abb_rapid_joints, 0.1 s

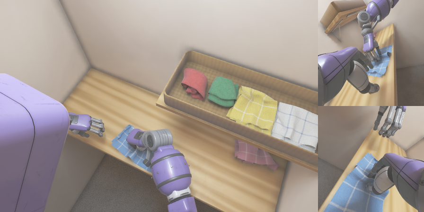R joints 47 14 -51 80 58 -64 -46, 421 52 814, 1 0 -100, 9 100 0, 10, tips 16 36 123, 21 60 124, 4 63 124, -13 60 122. L joints 9 31 8 106 79 -76 -63, 375 220 888, 12 -25 -96, -43 86 -28, 46, tips 15 -16 124, 21 -77 125, 4 -78 125, -13 -78 122. Torso joints 505. Base. Camera 183 -213 1748, 42 26 -87, 44 -90 -5
T_ROB_R: MoveAbsJ [46.6,13.8,-50.6,80.3,57.7,-63.9,-45.9], vmax, fine, tool0;
T_ROB_R: g_MoveTo 10.1;
T_ROB_R: Set_thumb [15.8,36.3,122.6];
T_ROB_R: Set_index [20.9,60.2,124.1];
T_ROB_R: Set_middle [4.0,62.6,124.4];
T_ROB_R: Set_ring [-12.9,59.5,121.7];
T_ROB_L: MoveAbsJ [9.0,31.0,8.2,106.2,78.9,-76.0,-63.0], vmax, fine, tool0;
T_ROB_L: g_MoveTo 46.4;
T_ROB_L: Set_thumb [14.8,-16.2,124.2];
T_ROB_L: Set_index [21.3,-77.2,125.5];
T_ROB_L: Set_middle [3.8,-77.9,125.5];
T_ROB_L: Set_ring [-12.9,-78.1,121.7];
Set_torso [505.2];
Set_base [0.0,0.0,0.0];

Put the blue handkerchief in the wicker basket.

T_ROB_R: MoveAbsJ [46.6,13.7,-50.6,80.1,57.6,-63.9,-45.9], vmax, fine, tool0;
T_ROB_R: g_MoveTo 14.2;
T_ROB_R: Set_thumb [14.8,32.7,123.7];
T_ROB_R: Set_index [20.9,60.9,124.4];
T_ROB_R: Set_middle [4.0,62.8,124.7];
T_ROB_R: Set_ring [-12.9,57.6,121.7];
T_ROB_L: g_MoveTo 46.8;
T_ROB_L: Set_thumb [15.0,-16.5,124.2];
T_ROB_L: Set_index [21.3,-76.9,125.5];
T_ROB_L: Set_middle [3.9,-77.7,125.4];
T_ROB_L: Set_ring [-12.9,-77.9,121.7];
Set_base [-0.2,0.0,0.0];
